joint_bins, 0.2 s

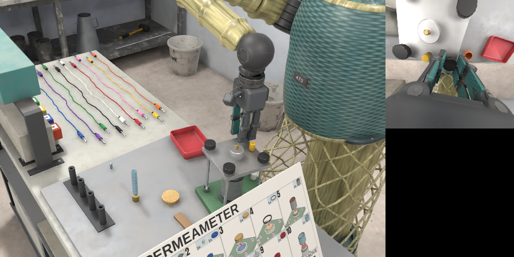R joints 114 19 78 123 -73 -75 -75, 493 112 218, 1 0 -100, -10 -99 0, 26. Torso joints 619. Base. Camera 1047 772 840, -41 -69 -59, -87 49 4

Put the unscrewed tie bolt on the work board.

120 129 135 127 125 120 47 47 128 128 128 128
